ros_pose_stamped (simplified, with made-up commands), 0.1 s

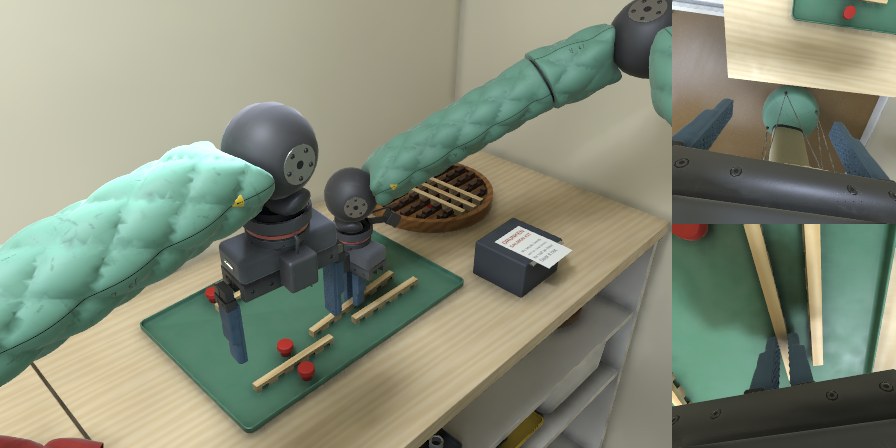R 772 -101 26, 0 0 -100, -98 -19 0, 11. L 507 183 297, 0 0 -100, 0 -100 0, 110. Camera 32 442 769, 69 -48 -54, -59 -81 -4
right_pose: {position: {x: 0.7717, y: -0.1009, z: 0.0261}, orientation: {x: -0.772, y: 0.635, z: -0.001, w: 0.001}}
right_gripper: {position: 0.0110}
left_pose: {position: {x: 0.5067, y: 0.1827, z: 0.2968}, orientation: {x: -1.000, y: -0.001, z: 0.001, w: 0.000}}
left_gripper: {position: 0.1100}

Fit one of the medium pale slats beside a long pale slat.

right_pose: {position: {x: 0.7714, y: -0.1005, z: 0.0326}, orientation: {x: -0.772, y: 0.635, z: -0.001, w: 0.002}}
right_gripper: {position: 0.0000}
left_pose: {position: {x: 0.5066, y: 0.1827, z: 0.2968}, orientation: {x: -1.000, y: -0.001, z: 0.001, w: 0.001}}
